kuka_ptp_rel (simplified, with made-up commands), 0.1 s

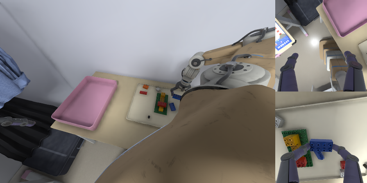R joints 63 102 -101 109 -52 -7 -108, 149 -568 818, 0 0 -100, -93 -38 0, 57, tips 0 -37 145, 0 37 146. L joints 125 20 -108 94 -83 31 -110, 400 194 1089, 0 0 -100, 0 -100 0, 126, tips 0 75 146, 0 -74 147. Torso joints 527. Base. Head -45 51. Camera 72 -56 1391, 44 -44 -78, -71 -71 0

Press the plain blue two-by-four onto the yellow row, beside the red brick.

R: PTP_REL {A1 0.48, A2 -3.34, A3 2.09, A4 2.52, A5 -3.26, A6 -1.92, A7 3.66}
R: GRIP(42.0)
